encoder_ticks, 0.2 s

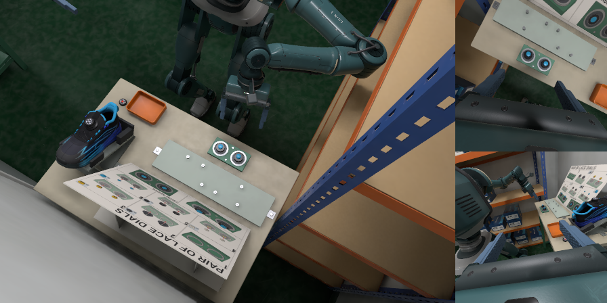R joints 1 48 25 121 -50 88 -50, 325 -237 247, 6 97 -22, 100 -6 2, 110. L joints 49 75 -43 137 -115 93 70, 389 310 135, 41 11 -91, 26 -97 0, 102. Torso joints 387. Base. Camera 778 473 1015, -30 -16 -94, -50 87 1
2064,2593,2332,3423,1480,3044,1479,110,2609,2904,1555,3607,735,3109,2840,102,387,0,0,2048

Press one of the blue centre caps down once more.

2064,2593,2333,3423,1480,3044,1479,110,2609,2903,1555,3606,737,3110,2839,110,387,0,0,2048
